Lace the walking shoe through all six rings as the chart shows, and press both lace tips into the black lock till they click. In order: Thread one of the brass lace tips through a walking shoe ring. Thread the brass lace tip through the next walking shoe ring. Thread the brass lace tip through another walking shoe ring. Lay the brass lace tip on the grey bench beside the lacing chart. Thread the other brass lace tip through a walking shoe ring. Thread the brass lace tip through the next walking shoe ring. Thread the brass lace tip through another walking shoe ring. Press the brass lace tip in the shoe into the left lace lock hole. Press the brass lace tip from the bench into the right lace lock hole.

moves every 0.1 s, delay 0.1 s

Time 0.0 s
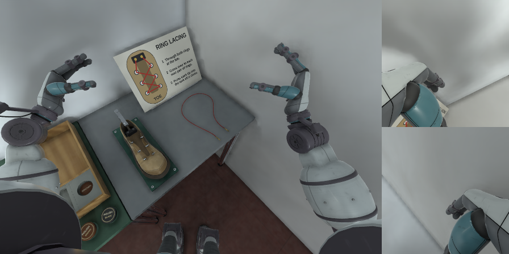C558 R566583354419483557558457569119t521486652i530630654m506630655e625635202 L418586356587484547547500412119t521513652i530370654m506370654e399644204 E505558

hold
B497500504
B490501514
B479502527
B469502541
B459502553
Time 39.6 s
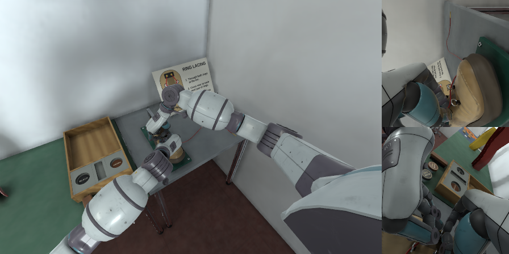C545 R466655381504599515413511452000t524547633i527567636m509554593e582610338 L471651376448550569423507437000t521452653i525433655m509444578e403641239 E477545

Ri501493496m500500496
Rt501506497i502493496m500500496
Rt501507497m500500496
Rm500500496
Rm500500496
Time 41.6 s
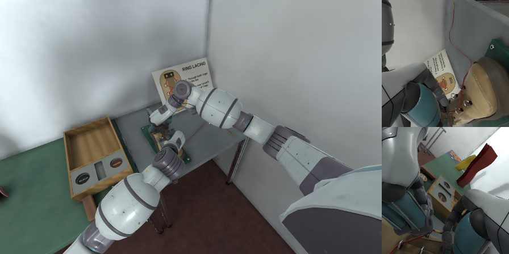C545 R465647385478597508417486445000t525548633i528566635m509556579e586610336 L473642372436547561433504426006t521461653i523423655m509446593e413645243 E477545

Rt501506497i501494497 L501496500
Rt500505497i500495497
Rt500503498i500497498
hold
Rt501503499m500499501
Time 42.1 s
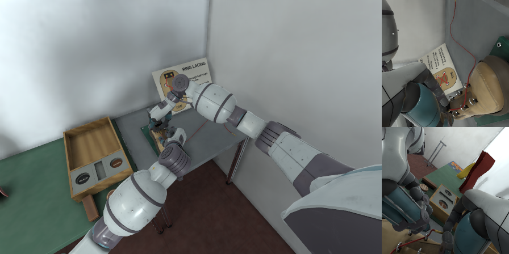C545 R465645385480598496421481442000t524548633i528566636m509556579e580609339 L473640372431546556437502422006t521461653i523423655m509446593e417646245 E477545

L499501501
hold
hold
hold
L495503505503510502500
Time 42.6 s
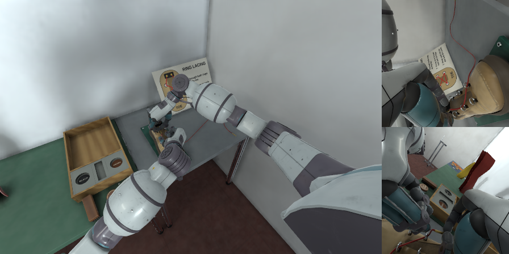C545 R465645385480598496421481442000t524548633i528566636m509555580e581609339 L473640372431546556437502422006t521461653i523423655m509446593e417645245 E477545

L491506509505520504500
L487508510505522505500
L489506509504518503500e458479494
L492504509503511501500e473485499
L496502508
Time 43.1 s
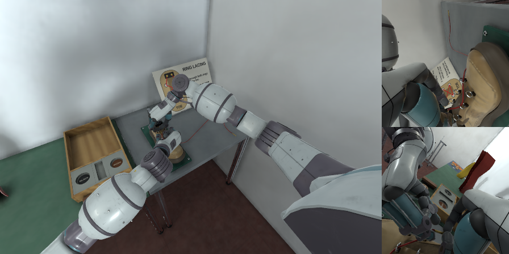C545 R465645385480598496421482442000t524548633i528566636m509555580e581609339 L470642378447537576418502442006t521461653i523423655m509446593e400638242 E477545

L498501506
L500499502500501500500
L500500500
hold
Lt500499500i500502500
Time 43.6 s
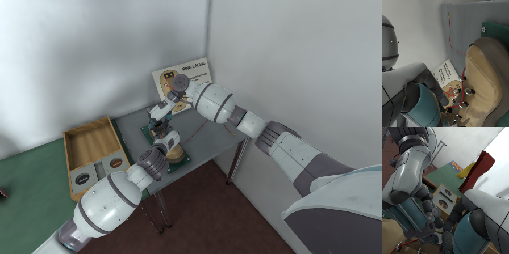C545 R465645385480598496421481442000t524548633i528566636m509555580e581609339 L469642379449536578417503445006t521461653i523423655m509446593e397636242 E477545

Lt500496500i501505500
L501500500i501505500
Lt500496500i501505500
Lt500496500i501505500
Lt500496500i500505500
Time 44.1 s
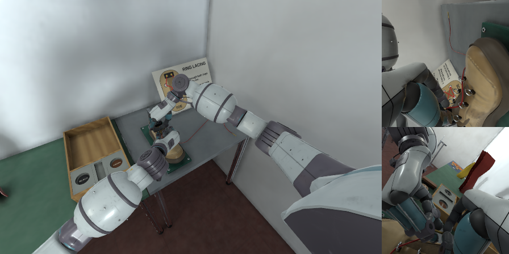C545 R465645385480598496421481442000t524548633i528566636m509555580e581609339 L469642379449536578417503445000t522457653i524428655m509446593e397636242 E477545

Lt500496500i500505500
Lt500496500i500505500
Lt500497499i501504499
Lt500493498i501508497m500500498
Lt501489497i502512496m500501496
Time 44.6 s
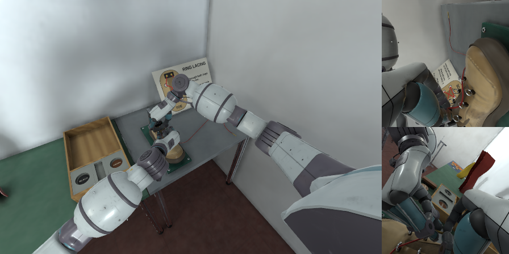C545 R465645385480598496421481442000t524548633i528566636m509555580e581609339 L469642379449536578417503445000t522454654i525432656m509446593e397636242 E477545

Lt501489497
Lm500500496
Lm500500496
Lm500500496
Lm500500496
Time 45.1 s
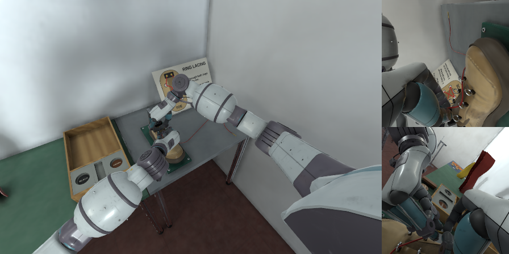C545 R465645385480598496421481442000t524548633i528566636m509555580e581609339 L469642379449536578417503445000t521453653i525433655m509446586e397636242 E477545

hold
Lm500500496
hold
Lm500499497
L500500499
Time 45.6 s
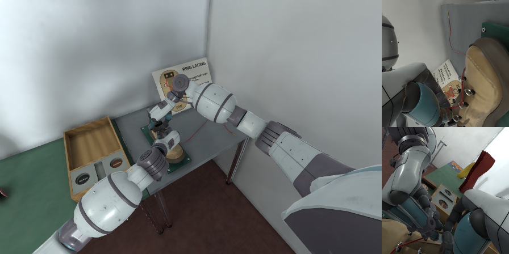C545 R465645385480598496421481442000t524548633i528566636m509555580e581609339 L469642379449536578417503445000t521453653i525433655m509446581e397636242 E477545

hold
Lm500499498
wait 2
Rt500501499i500499499
R501500501t500499500i500499500 L501500500
Ri500501500
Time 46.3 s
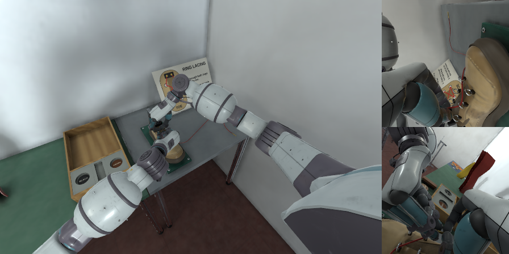C545 R465645385480598496421481442000t525548633i528566636m509555580e581609339 L469642379449536578417503445000t521453653i525433655m509444578e397636242 E477545

Rt500499500
Rt500499500i500502500
Rt500498500i500502500
Rt500495500i499505500m500500501
Rt500493500i499509500m500499506
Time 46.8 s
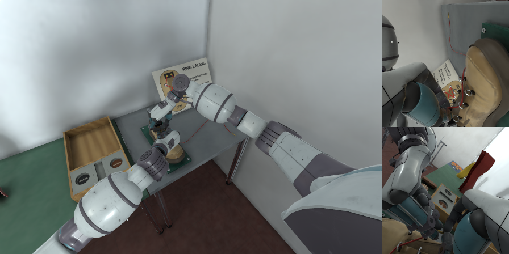C545 R465645385480598496421481442000t524546633i528567636m509555580e581609339 L469642379449536578417503445000t521453653i525433655m509444578e397636242 E477545

Rt500495500m500500507
Rt500498500m500500508
Rm500500507
Rm500500506
hold
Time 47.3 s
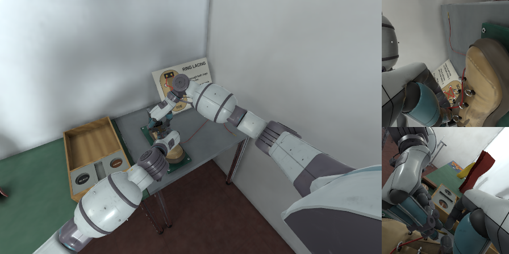C545 R465645385480598496421481442005t524540633i527576636m509555589e581609339 L469642379449536578417503445000t521453653i525433655m509444578e397636242 E477545

R500500501 L501500501
R501500502 L502500501
R502498504 L503501502
R502496506 L504501502
R503492509 L505501503499500500500
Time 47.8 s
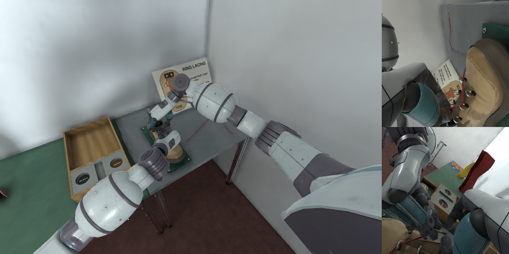C545 R466644386480598496421481442005t524540633i527576636m509555593e581608339 L470642379449536578417503445000t521453653i525433655m509444578e397637242 E477545

R503493511498502500500 L505500504494501498500
R504497512497504500500 L505499505487503495500
R503503513496505501500 L504498506481504493500
R503505514496506501500 L504498506477505492500
R503505513496507501500 L504497506476506491500
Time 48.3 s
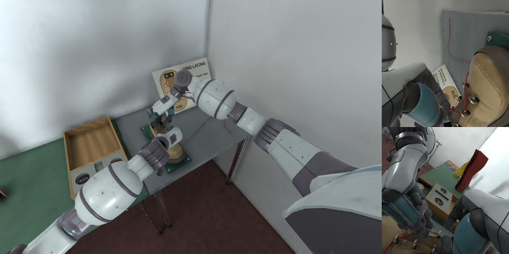C545 R467642391479598494418479447005t524540633i527576636m509555593e580607340 L473643381454551573415499447000t521453653i525433655m509444578e395631251 E477545

R503505512496507501500 L505497506476506491500
R503505509497505501500 L503499506481504493500
R502505505498503500500 L502501505488502495500
R500503502 L500503503494501497500
hold
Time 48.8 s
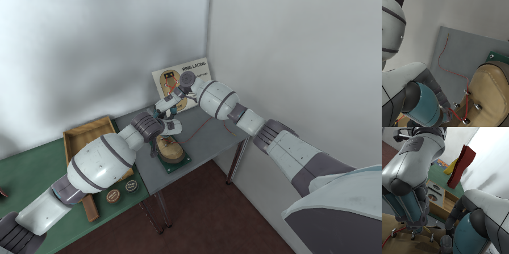C545 R468645396477597489414475456005t524540633i527576636m509555593e579608339 L475644383467577554411493456000t521453653i525433655m509444578e392618265 E477545

R499500500 L499500500
hold
hold
hold
R502501499500500502500 L500502501504500502500
R502503498501500503500 L499504503507500504500
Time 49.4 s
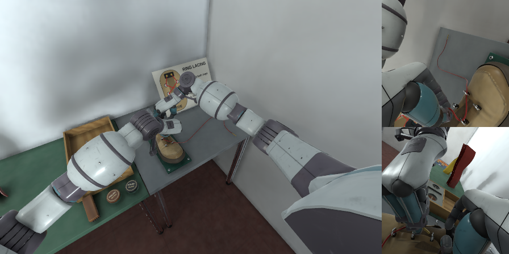C545 R468645396477597490413475457005t524540633i527576636m509555593e579608340 L475644384468579553410493456000t521453653i525433655m509444578e392618265 E477545

R503504498501500503500 L500505504509498505500
R502502499502500503500 L500502506511495506500
R503504499 L500503506512493506500
R503505498501499502500 L500503506512493506500
R502503498501499503500 L500503506512493506500
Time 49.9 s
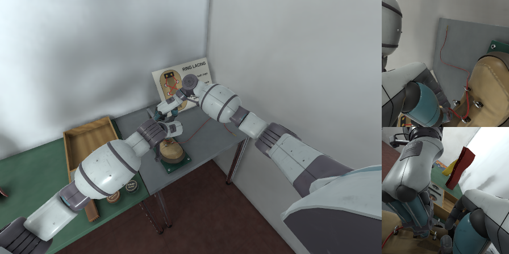C545 R469647396473596492415472456005t524540633i527576636m509555593e581610337 L474645387458566562414493450000t521453653i525433655m509444578e396624262 E477545

R502503498501500503500 L500502506511494506500
R501505498501500502500 L500502503507496504500
R500506499
R498506499e501499500
R498506499e501499500 L500500500501500500500
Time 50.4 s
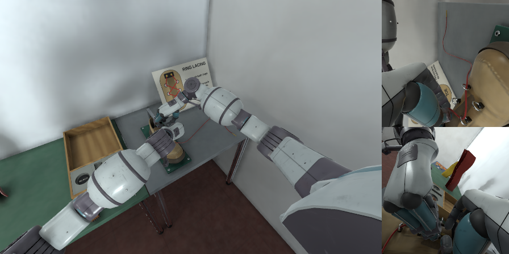C545 R470649395469595493416469455005t524540633i527576636m509555593e583612335 L474646389448554567419494442000t521453653i525433655m509444578e401630259 E477545

hold
hold
hold
hold
Rt500501501i500498500
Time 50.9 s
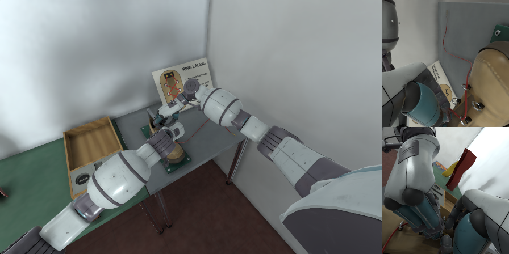C545 R469651395469595493416469455005t524540633i527576636m509555593e583612336 L474646389448553567419495442000t521453653i525433655m509444578e401630259 E477545

Rt500505500i500495500
Ri500495500
Rt500504500i501495500
Rt500503500i501495500
Rt500503500i501495500
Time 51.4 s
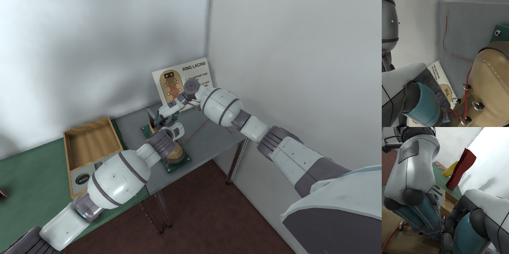C545 R469651395469595493416469455000t524545633i527571636m509555593e583612335 L474646389448553567419495442000t521453653i525433655m509444578e402630259 E477545

Rt500504500i500495500
Rt500504500i500499500
Rt500500499i500499499
Rt500502498i501496497m500500499
Rm500500497
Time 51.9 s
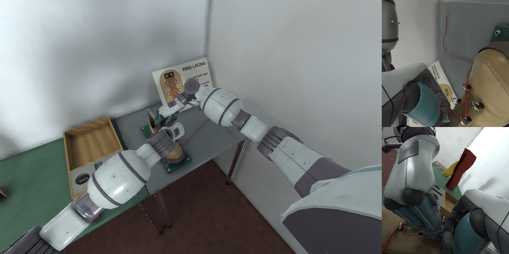C545 R469651395469595493416469455000t524548633i528567636m509555593e583612336 L474646389448553567419495442000t521453653i525433655m509444578e401630259 E477545

Rm500499496
Rt501503499m500500496
Ri501496498m500500496
Rt501504498i501495498m500500496 Lt501494498i501506498m500501504
L500500499t500502499i499497499m500502509
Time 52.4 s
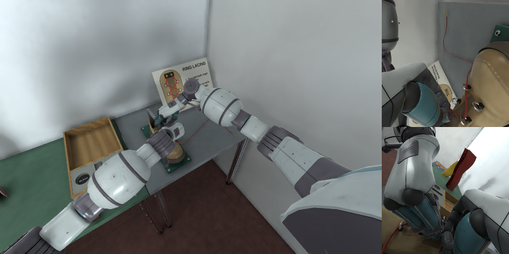C545 R469651395469595493416469455000t524548633i528566635m509555587e583612336 L474646389448553567419495442000t521453653i525433655m509444578e402630259 E477545

R500500501t501505497i501494497m500500496 L501499498t500508500i498487501m500500510
R500499501501500501500 L502499496t500508500i499489500m500499509
R499496502509500503500t501507497i501493497m500501497 L504498495i499492499m500500507
R498493501517501506500 L504499494i500499499
R498491501521501507500t501508496i501492496m500501497 L504498494
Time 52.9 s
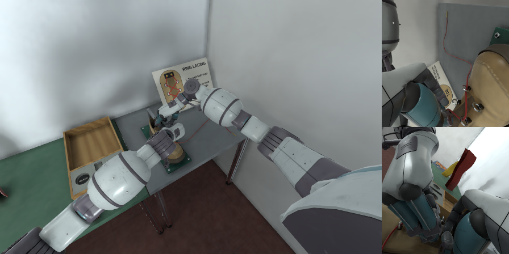C545 R469650395467595497417470453000t525548633i528565635m509555582e584613335 L475646387449553567419495442006t521461653i523422655m509445591e402631258 E477545

R499492501521501507500 L504498493
R498491501516500505500 L504497491500499500500e500500498
R499492500509500502500 L504497489500498499500e501502497
R501491501501500499500 L505496487500497499500
R504493502495502497500 L506496485500497499500
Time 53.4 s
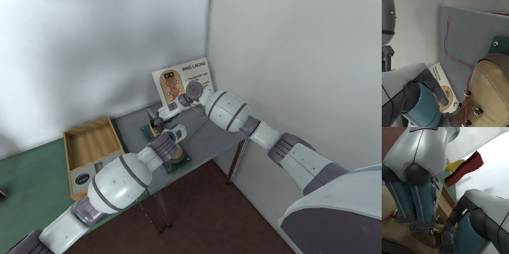C545 R468646397459588526419478446000t524548633i528565636m509556579e592615330 L477644384448553567420496441006t521461653i523422655m509446593e402631257 E477545

R507491506488504494500 L507494483500496498500
R511491509483507491500 L507494481500496498500
R515494516481510490500 L508495480500496498500
R519499523483513490500 L507494482500496499500
R524503533487517490500 L506494483500496499500
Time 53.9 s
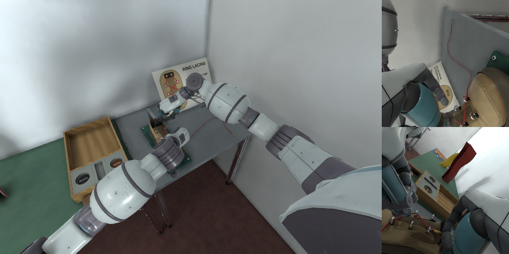C545 R473642401472595509412477459000t524548633i528565636m509556579e590609336 L480642374446555563423498436006t521461653i523422655m509446593e405636253 E477545

R527508541492520491500 L506494485500496499500
R529510545496521492500e505486507 L506495485500496499500
R530513546497522492500 L506496485500496499500
R528516547498522492500 L505496486500497499500
R524522544499521493500 L504496488500498499500
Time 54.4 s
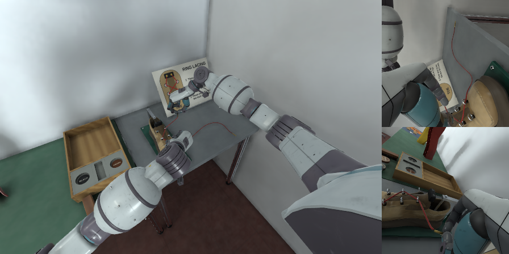C545 R487646421488599500401488495000t524548633i528565636m509556579e589602340 L483639366443557560428500431006t521461653i523422655m509446593e409640250 E477545

R518529541500520495500 L503497492500498499500
R513537536500518496500 L502498495
R507545531501516498500 L502499497500499500500
R503546528502515499500
R501542521502512499500 L500500500
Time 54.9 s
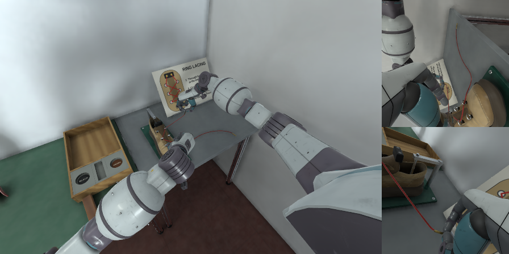C545 R497663441496600499404497529000t524548633i528565636m509556579e582603342 L484638361442557558430501429006t521461653i523422655m509446593e411641248 E477545

R500535514502508499500
R500526507 L499500500
R500519502
R500510500502501500500
hold
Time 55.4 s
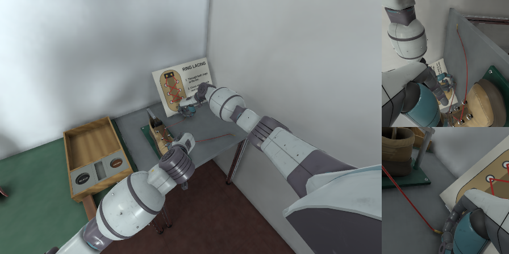C545 R498679448497600500409497541000t524548633i528565636m509556579e574606342 L484638361442557558430501429006t521461653i523422655m509446593e411641248 E477545

R500501500
hold
hold
hold
hold
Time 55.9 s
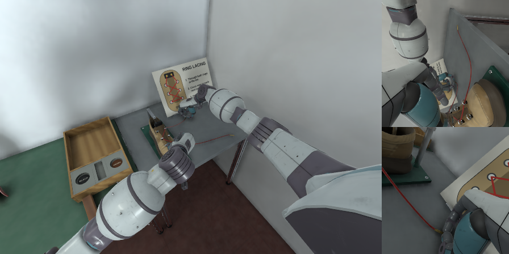C545 R498680448497600501409497542000t524548633i528565636m509556579e574607341 L484638361442557558430501429006t521461653i523422655m509446593e411641248 E477545

hold
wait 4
Rt501505498i501496498
R500499500t500501500i500499500
R500498500t500499500i500501500e503496502
R500497500e504496502
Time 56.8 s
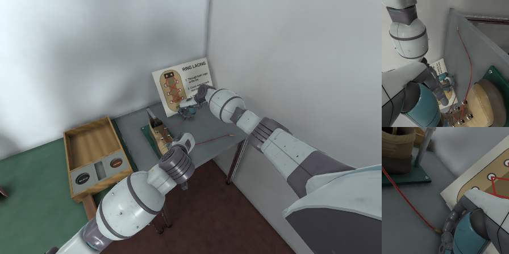C545 R497680448497600501409497542000t524548633i528565636m509556579e574607341 L484638361442557558430501429006t521461653i523422655m509446593e411641248 E477545

R503495498500501500500t500498500i500502500
R508494495500504500500t500496500i499506500m500499505
R523492488500512500500t500493500i499509500m500498509
R538491479500520500500t500493500i499509500m500498509
R550493472499525500500t500496500m499500507
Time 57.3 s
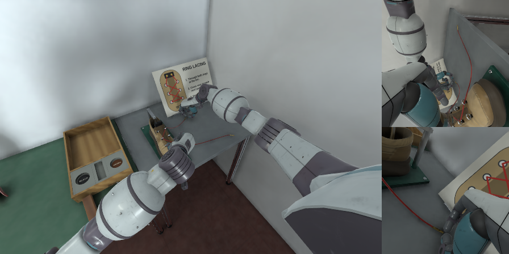C545 R502677445497600502413497549000t524543633i527571636m509554584e584607339 L485638361442557558430501429006t521461653i523422655m509446593e411641248 E477545

R553493470500527501500t500499500m499501505
R553495470500528501500t500501500i500500499
R553498470499528501500m500500502
R552500471499528500500
R552501472499528500500
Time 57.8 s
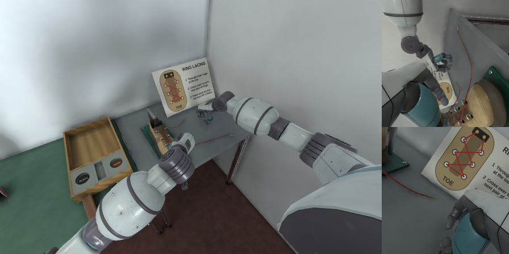C545 R528674430498600503446496584005t524540633i527576635m508554592e617608322 L484638361442557558430501429006t521461653i523422655m509446593e411641248 E477545

R550502473500526500500
R547502475500524499500
R542504477499523499500
R539505479499521499500
R536505481499519499500
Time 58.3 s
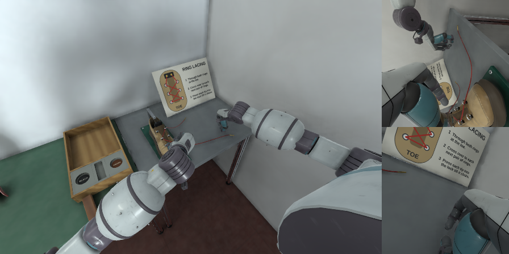C545 R553674417499600504488496599004t524540633i527576635m508554593e635606306 L484638361442557558430501429006t521461653i523422655m509446593e411641248 E477545

R534505482499518499500
R534506482499518499500
R532506483499517499500
R520504490499511499500
R508502497
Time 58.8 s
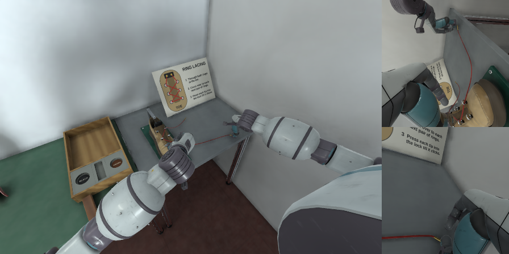C545 R570676407500600504521496598004t524540633i527576635m508554593e644604296 L484638361442557558430501429006t521461653i523422655m509446593e411641248 E477545

hold
hold
R500501500
hold
R501501499
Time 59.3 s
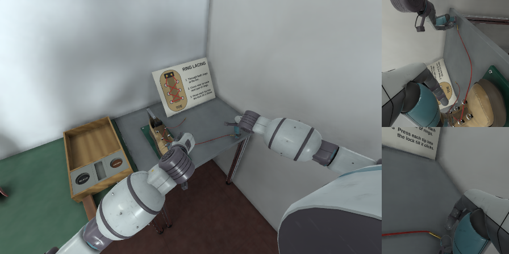C545 R573676406501600503525497597004t524540633i527576635m508554593e644604295 L484638361442557558430501429006t521461653i523422655m509446593e411641248 E477545

hold
hold
hold
R495505499500497500500
R492510498500494501500
R494511499500495501500
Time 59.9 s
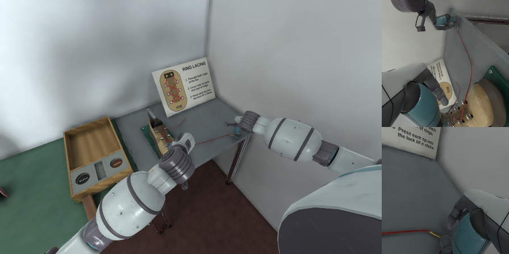C545 R572677406501600503523497597004t524540633i527576635m508554593e644604295 L484638361442557558430501429006t521461653i523422655m509446593e411641248 E477545

R499508502
R500504502500499500500
hold
hold
R500501500t500501500i500499500
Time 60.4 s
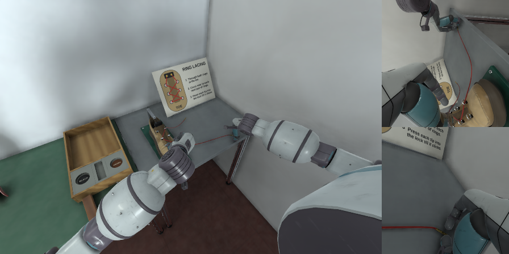C545 R571680406500600503518497598004t524541633i527576635m508554593e643605295 L484638361442557558430501429006t521461653i523422655m509446593e411641248 E477545

R500502500t500504500i500496500
R499502500
Rt500504500i500496500
Rt500503500i500496500
R500503500i500496501
Rt500503501i500496501
R500502500t500503501i500496501
